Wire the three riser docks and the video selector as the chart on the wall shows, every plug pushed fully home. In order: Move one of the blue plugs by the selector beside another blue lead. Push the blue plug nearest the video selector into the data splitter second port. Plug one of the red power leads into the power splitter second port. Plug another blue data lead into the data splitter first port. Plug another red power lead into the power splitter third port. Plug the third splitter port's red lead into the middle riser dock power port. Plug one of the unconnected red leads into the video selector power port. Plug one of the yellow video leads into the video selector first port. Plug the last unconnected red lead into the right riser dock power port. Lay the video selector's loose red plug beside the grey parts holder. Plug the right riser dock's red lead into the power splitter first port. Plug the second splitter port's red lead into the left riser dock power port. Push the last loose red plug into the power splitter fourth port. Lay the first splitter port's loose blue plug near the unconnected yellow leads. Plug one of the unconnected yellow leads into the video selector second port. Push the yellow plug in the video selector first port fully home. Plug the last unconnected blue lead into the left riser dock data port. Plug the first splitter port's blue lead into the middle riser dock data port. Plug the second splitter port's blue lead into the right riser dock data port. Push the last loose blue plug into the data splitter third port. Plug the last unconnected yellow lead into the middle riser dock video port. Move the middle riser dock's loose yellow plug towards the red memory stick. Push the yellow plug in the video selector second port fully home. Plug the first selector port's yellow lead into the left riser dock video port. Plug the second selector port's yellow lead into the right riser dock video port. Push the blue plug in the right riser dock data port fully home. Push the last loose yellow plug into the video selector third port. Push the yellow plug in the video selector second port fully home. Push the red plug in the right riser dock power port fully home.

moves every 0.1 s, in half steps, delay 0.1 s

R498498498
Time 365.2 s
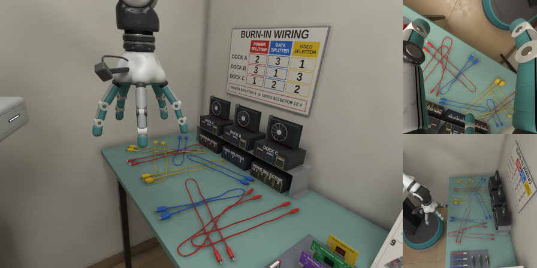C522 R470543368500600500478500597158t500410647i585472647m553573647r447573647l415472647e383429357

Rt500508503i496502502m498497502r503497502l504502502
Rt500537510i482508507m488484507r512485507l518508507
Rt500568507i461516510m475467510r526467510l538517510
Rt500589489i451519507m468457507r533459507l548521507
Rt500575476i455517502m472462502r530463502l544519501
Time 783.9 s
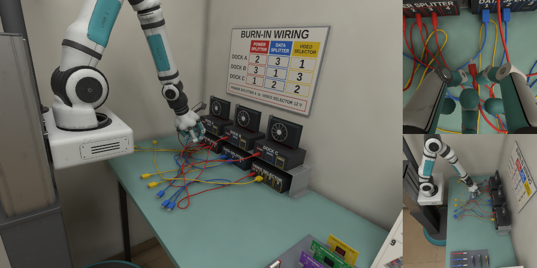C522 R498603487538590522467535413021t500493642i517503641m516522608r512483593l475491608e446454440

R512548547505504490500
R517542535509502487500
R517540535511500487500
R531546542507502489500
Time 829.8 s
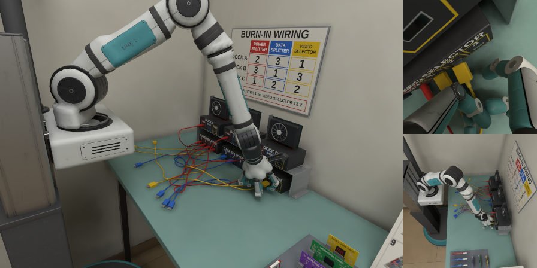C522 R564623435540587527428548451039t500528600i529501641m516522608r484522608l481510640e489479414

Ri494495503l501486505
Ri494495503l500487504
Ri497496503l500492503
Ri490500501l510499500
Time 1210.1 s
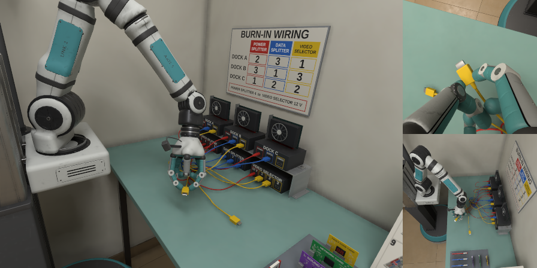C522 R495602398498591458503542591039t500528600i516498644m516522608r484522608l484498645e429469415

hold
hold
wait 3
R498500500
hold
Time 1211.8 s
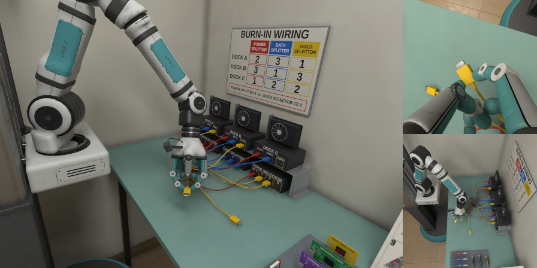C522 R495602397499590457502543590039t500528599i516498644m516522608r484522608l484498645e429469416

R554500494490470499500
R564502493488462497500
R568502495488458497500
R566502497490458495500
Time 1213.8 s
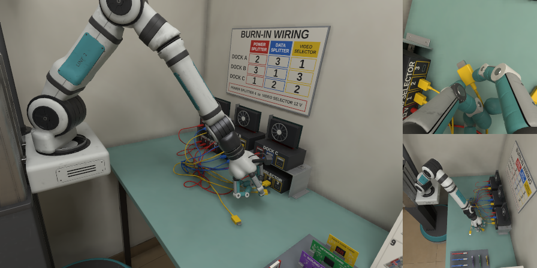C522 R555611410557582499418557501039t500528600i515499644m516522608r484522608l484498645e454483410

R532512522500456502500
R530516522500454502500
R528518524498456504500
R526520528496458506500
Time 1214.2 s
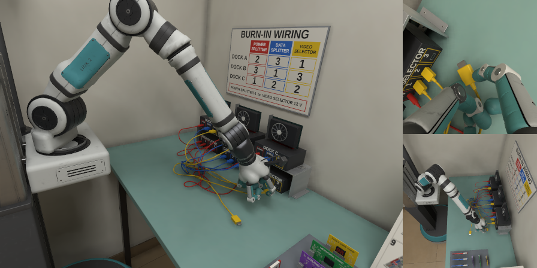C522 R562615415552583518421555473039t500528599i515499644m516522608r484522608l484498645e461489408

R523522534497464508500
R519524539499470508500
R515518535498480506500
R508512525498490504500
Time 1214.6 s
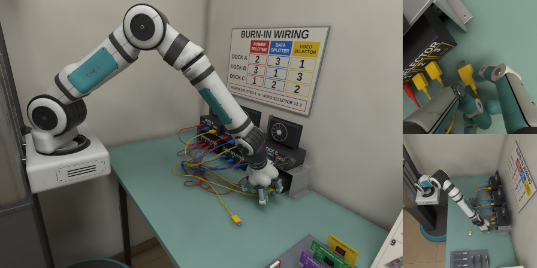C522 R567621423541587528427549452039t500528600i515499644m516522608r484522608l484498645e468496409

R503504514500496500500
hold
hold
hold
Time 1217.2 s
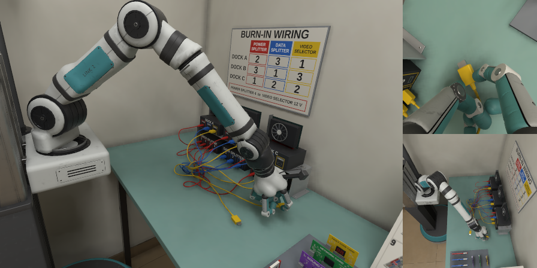C522 R569617399549586511416550481039t500528600i515499644m516522608r484522608l484498645e465493403

R499498492500500500500
R498498498
hold
hold
R497498512502494500500
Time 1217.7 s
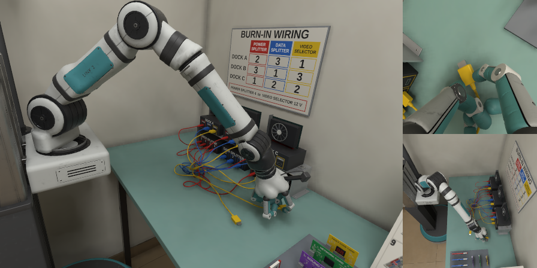C522 R569617398549587511416550481039t500528599i515499644m516522608r484522608l484498645e465494402

R494498527504486502500
R491500541504478502500
R492500551506472502500
R492502553508470501500
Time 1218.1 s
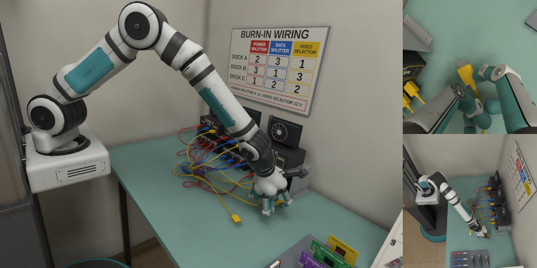C522 R568617407545587521419550470039t500528600i515499644m516522608r484522608l484498645e465494403

R494504553508470503500
R496506552508470505500
R498506550508472505500
R502508546506476506500
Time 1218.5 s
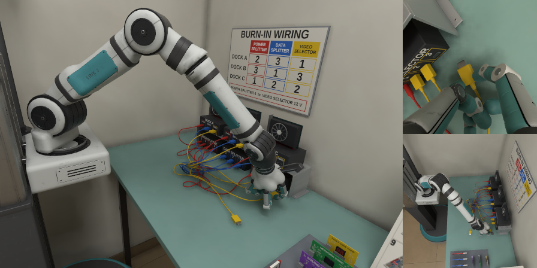C522 R568619419536586535425549455039t500528600i515499644m516522608r484522608l484498645e469498404

R505508542506480506500
R507508534504486506500
R506506522502492504500
R501502512
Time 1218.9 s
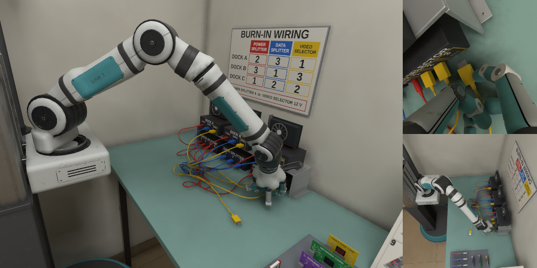C522 R569621426528587541429548448039t500528599i515499644m516522608r484522608l484498645e472503406

hold
hold
hold
R502498502504500502500
R506500506506500506500
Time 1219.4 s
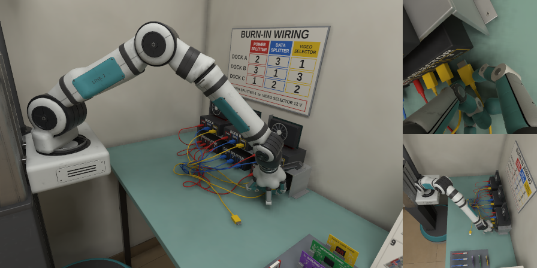C522 R569621427528586542429548449039t500528600i515499644m516522608r484522608l484498645e473503406

R509500507
R506498506
R502496504
hold
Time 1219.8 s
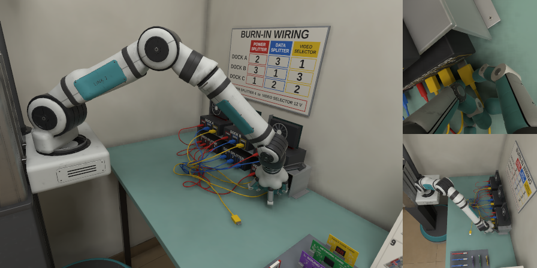C522 R571622428526586544428548450039t500528599i515499644m516522608r484522608l484498645e474506406

hold
hold
R498498500
hold
R500500502
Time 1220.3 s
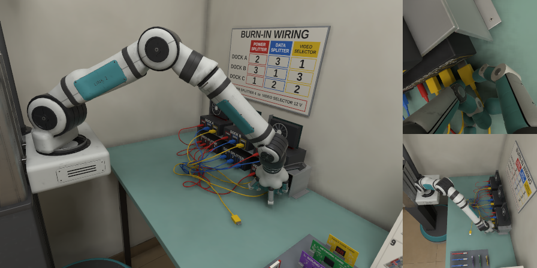C522 R571622428526586544428548450039t500528600i515499644m516522608r484522608l484498645e474506406

hold
R500498502
hold
hold
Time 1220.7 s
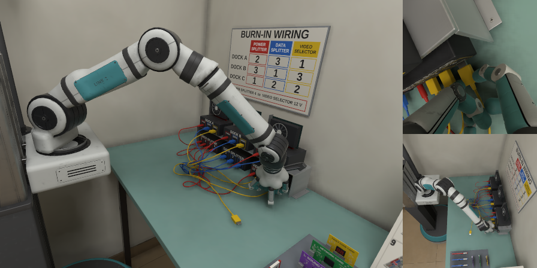C522 R572622429526586544428548450039t500528599i515499644m516522608r484522608l484498645e475506407

hold
R500496500
hold
R500498502
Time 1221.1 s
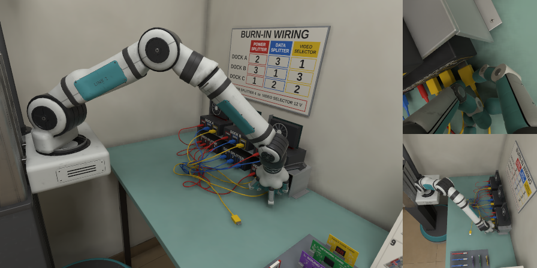C522 R572622429526586544428548450039t500528600i515500644m516522608r484522608l484498645e474506406

hold
R502498504
hold
R502498504
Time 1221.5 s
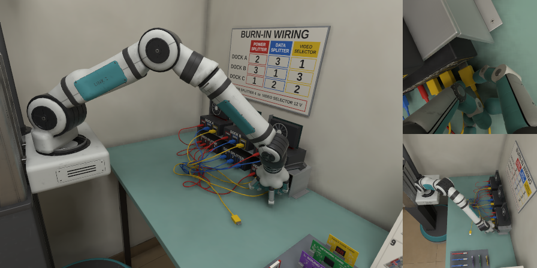C522 R572622429526586544428547450039t500528599i515501643m516522608r484522608l483500645e475506407

hold
hold
R496498500494500494500
R494498500489500489500
hold
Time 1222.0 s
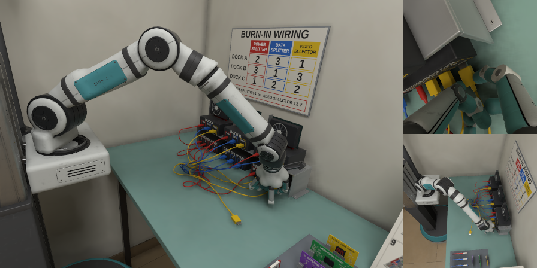C522 R572622429529587540430548448039t500528600i515501643m516522608r484522608l483499645e473504408

hold
R500496500
hold
R500496502
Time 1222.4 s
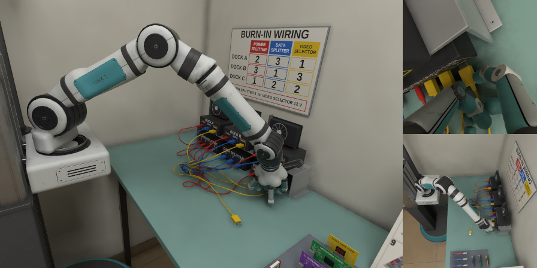C522 R572622429530587540430548447039t500528599i515501643m516522608r484522608l483499645e473504408

R500496502
hold
R500498502
R500500502
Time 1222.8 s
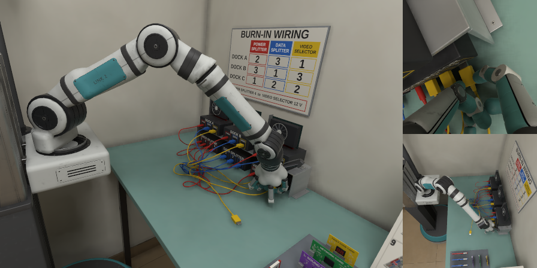C522 R572621429530587540430548447039t500528600i515501643m516522608r484522608l483499645e473504408

hold
hold
R502498502
hold
R502498502
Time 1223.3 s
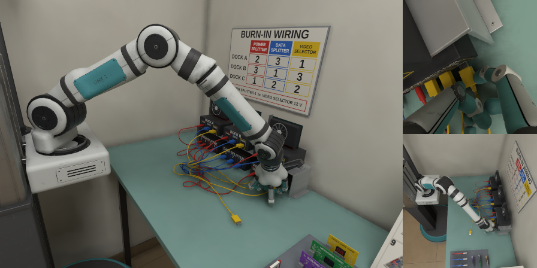C522 R572622429530587540430548447039t500528599i514502643m516522608r484522608l483500645e473504408

hold
hold
R498496500
R494496496
R494496496
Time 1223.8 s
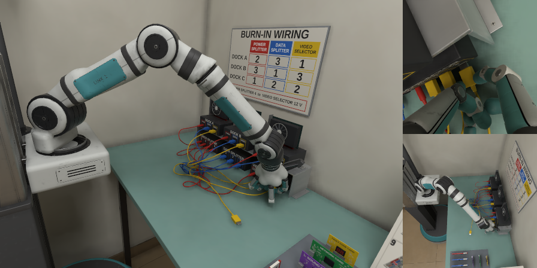C522 R572621429530587540430548447039t500528600i514501643m516522608r484522608l483499645e473504408

R498496500
hold
R500498502
R500498504
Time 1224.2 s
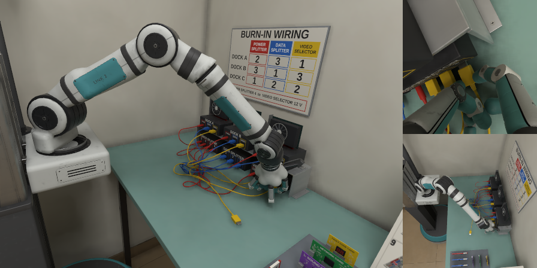C522 R572621429530587540430548448039t500528599i514500643m516522608r484522608l483499645e473504408

R500498504
R502498502
hold
R502498502
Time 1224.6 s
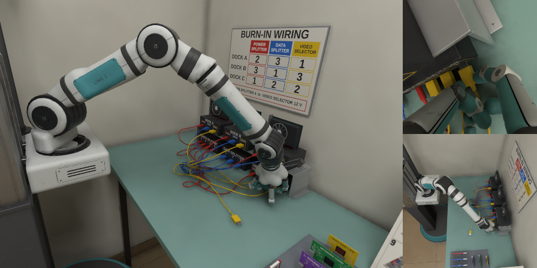C522 R572621429530587540430548447039t500528600i514501643m516522608r484522608l483499645e473504408

R502498504
hold
hold
R502498504500500498500
R504498506
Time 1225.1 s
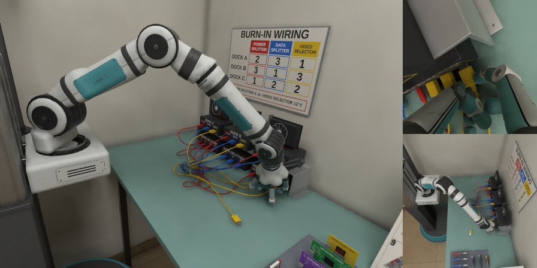C522 R573621429530587540430548447039t500528599i514501643m516522608r484522608l483500645e473504408

R504498506502500496500
R506498506504500496500
R506498506506502496500
R507498507504502496500
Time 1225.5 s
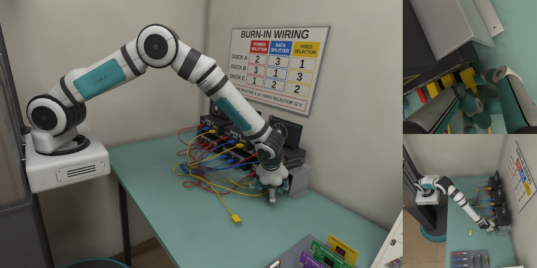C522 R573621430532585541431551448039t500528600i514503642m516522608r484522608l483502644e474504408

R506498506502500496500
hold
hold
R504498506
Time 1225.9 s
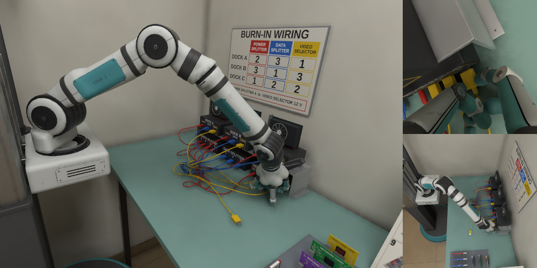C522 R574621430533584542432552449039t500528599i514504642m516522608r484522608l483503644e473504408

hold
R502500504
R500500502
R498500500
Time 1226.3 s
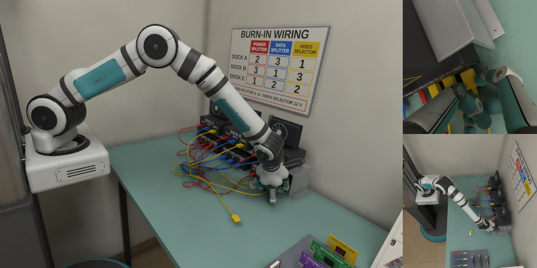C522 R574621430533584542432552449039t500528600i514504642m516522608r484522608l483503644e473504408

R496500500
hold
R498498502
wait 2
Ri509497500l497499500
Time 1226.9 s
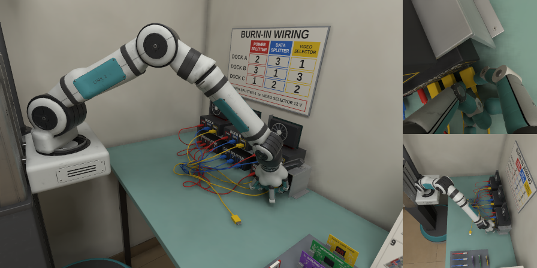C522 R573621430534584542432553449039t500528599i514503643m516522608r484522608l483501644e473504408

Rl495499500
Ri509497499l493498499
Ri509497499l496499500
Ri502496502l502498501
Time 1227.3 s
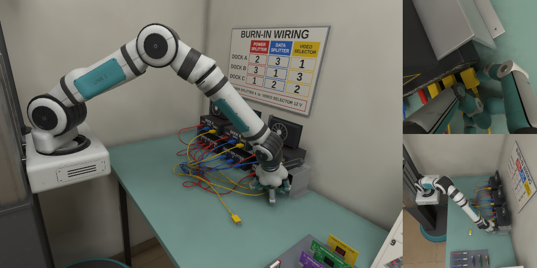C522 R573621430534584542432553449039t500528600i523500642m516522608r484522608l479500644e473504408

Ri498497503l509497501
Rl510497501
Ri496499502l504498502
Ri497499501
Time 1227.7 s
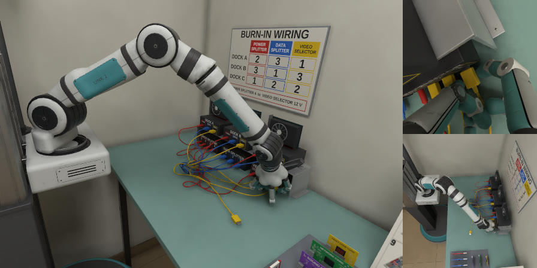C522 R573621430534584542432553449039t500528599i523496645m516522608r484522608l485497646e473504408

Rl498499501
Rl498499500
Rl497500500
Rl499500499
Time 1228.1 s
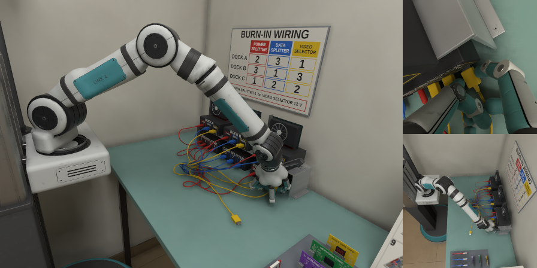C522 R573621430534584542432553449039t500528600i521495645m516522608r484522608l484496647e473504408

Ri499499501l501500500
hold
R496494498
R496492496
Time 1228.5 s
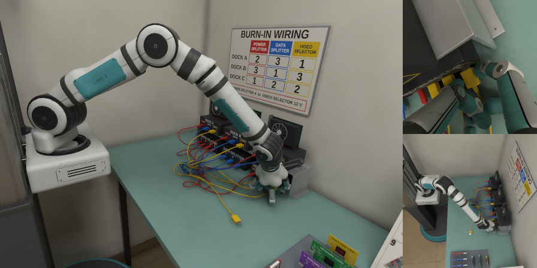C522 R573621430534584542432553449039t500528599i520495646m516522608r484522608l484496647e473503408

R492492495
R487496493500502500500
R485498493496506496500i500499500
R487498493491512491500
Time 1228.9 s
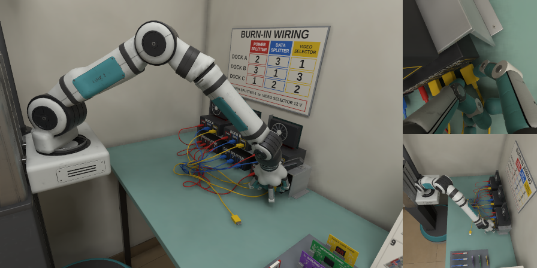C522 R572620429535584541431553450039t500528599i520494646m516522608r484522608l484496647e471501408

R488498495491514489500
R488502495491514489500l500499500
R489508493493508493500
R492514495
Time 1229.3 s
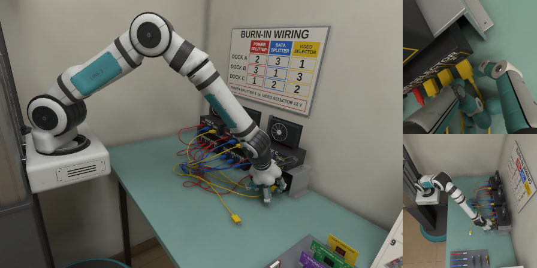C522 R570621427545584532431555453039t500528600i520494646m516522608r484522608l484495647e469497409

R496512496
R498506498l501500500
hold
hold
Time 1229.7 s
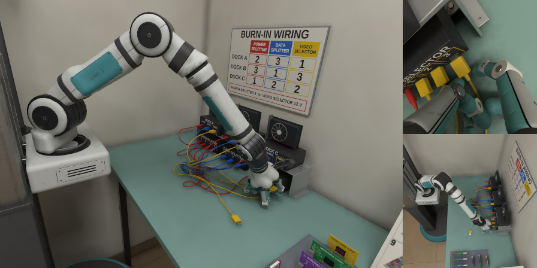C522 R569623426545584531431555453039t500528599i520494646m516522608r484522608l484495647e469498409

R498498500l502500499
hold
hold
hold
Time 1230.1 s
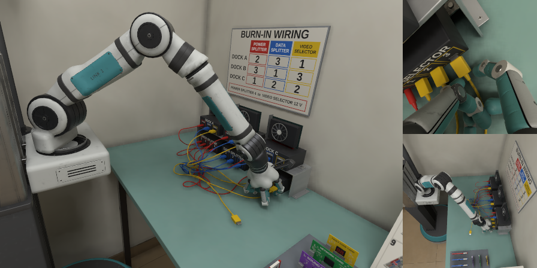C522 R569623427545584531431555453039t500528600i520494646m516522608r484522608l485495646e469498409

Rl500499500
hold
Rl499499500
Rl499499501
hold
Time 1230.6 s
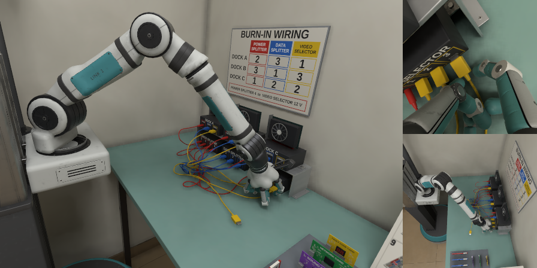C522 R569623426545584531431555453039t500528599i520494646m516522608r484522608l484495646e469498409

Rl499499501
hold
Rl500499500
Rl501499500
Rl501499499
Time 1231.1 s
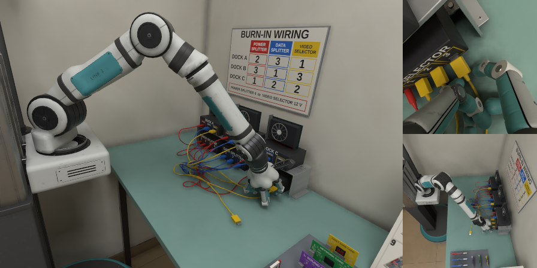C522 R569623426545584531431555453039t500528600i520494646m516522608r484522608l484495647e469498409

Rl502499499
hold
Rl501500499
hold
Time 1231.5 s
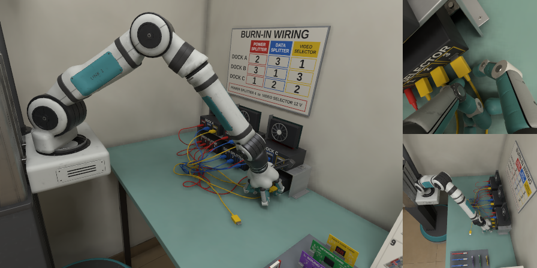C522 R569623427545584531431555452039t500528599i520494646m516522608r484522608l485495646e469498409

Rl501500500
R498502500
R496506500l500500501
Rl500500501
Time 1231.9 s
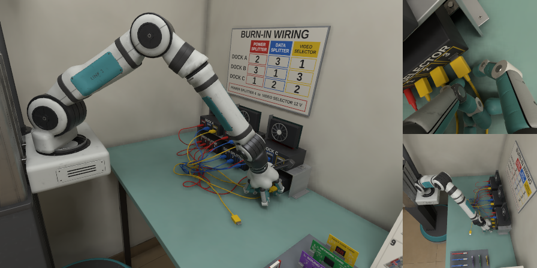C522 R569624427545584531431555453039t500528600i520494646m516522608r484522608l485495647e469498409

R498500500
hold
hold
R498498500i491503500l511504497
hold
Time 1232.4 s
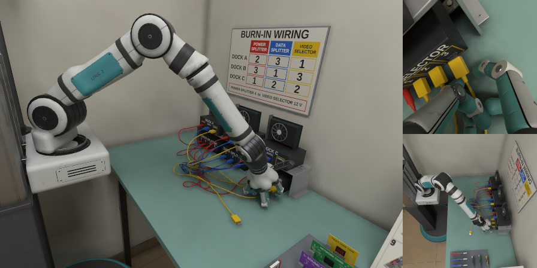C522 R569624427545584531431555453039t500528599i519494647m516522608r484522608l485495647e470499409

Ri491503499
Ri490503497l508503496
Ri488503496l509502495
Ri488502496l511502494
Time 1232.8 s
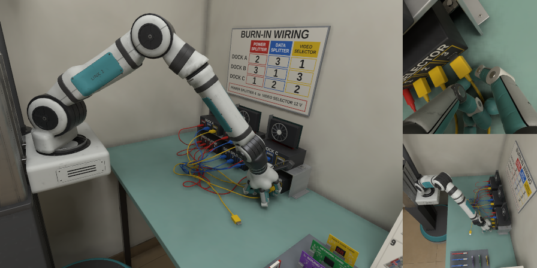C522 R569624427545584531431555453039t500528600i511497647m516522608r484522608l493499645e470499409

Ri486502494l514501492
Ri483503490l517501489
Ri480503487l518500488
Ri480502487l519499488
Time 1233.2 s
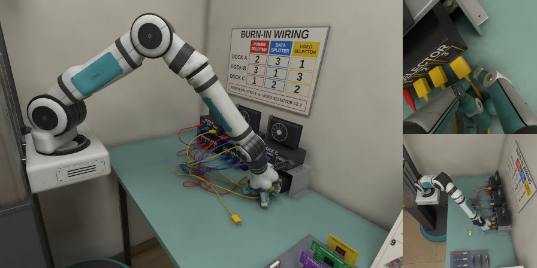C522 R569624427545584531431555453039t500528599i509498647m516522608r484522608l493499646e469498409

hold
hold
R500498502
R502496504
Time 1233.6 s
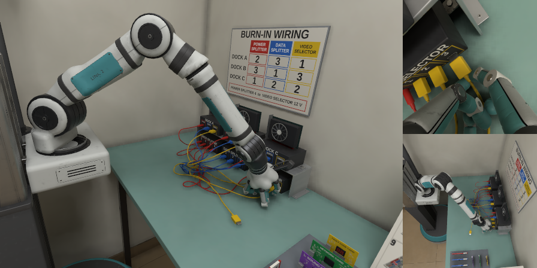C522 R569624427545584531431555453039t500528600i509498647m516522608r484522608l493499646e470499409

R502496506
R502494506
R504492506
hold
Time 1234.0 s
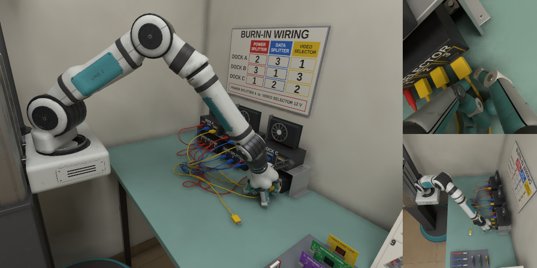C522 R569624427545584531431554453039t500528599i509499647m516522608r484522608l493500645e470499410

R504494504
R502494504
hold
hold
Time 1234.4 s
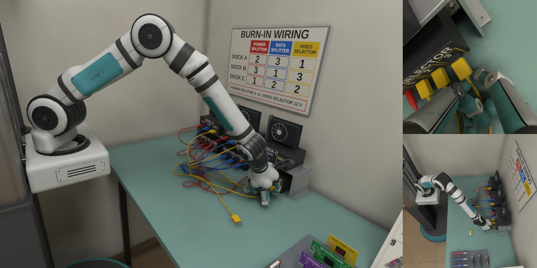C522 R569624427545584531431554453039t500528600i509500647m516522608r484522608l493501645e470499410

R504494504i493498496l503497498
R506492506i489497493l506495497
R506490506i485495491l508492496
R506490506i481493489l511489495
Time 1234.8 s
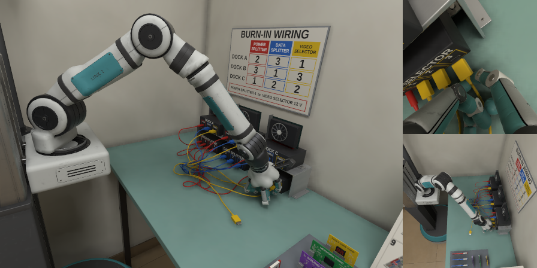C522 R570623428545584531431554453039t500528599i509501646m516522608r484522608l493502644e470499410

R507490507i478493487l513489494
Ri479493488l516490493
R502494504
R498496502
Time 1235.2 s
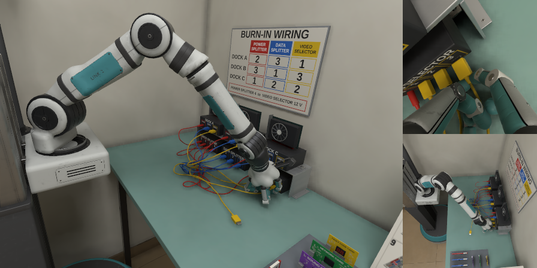C522 R570623428544584531431554453039t500528600i509499646m516522608r484522608l493499645e469498410

R500496502
hold
hold
R502496502
R500498500
